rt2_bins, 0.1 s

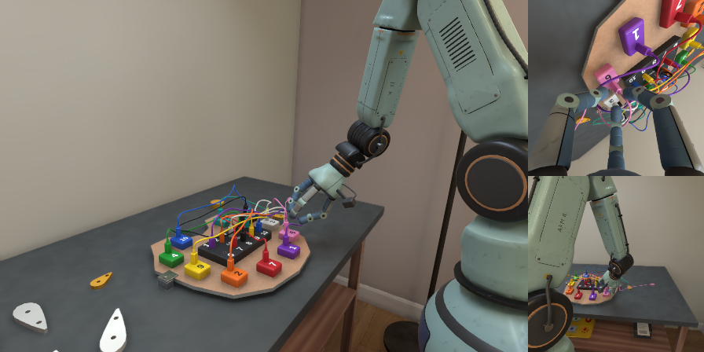R 358 -78 845, 52 34 -78, 66 43 62, 26, tips 0 -22 147, 17 10 147, -19 11 147. Base. Camera 34 569 1143, 53 -80 -27, -83 -56 3

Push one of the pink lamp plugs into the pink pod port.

0 125 121 140 121 132 133 211 128 129 127 128 128 128 129 127 128 128 128 128
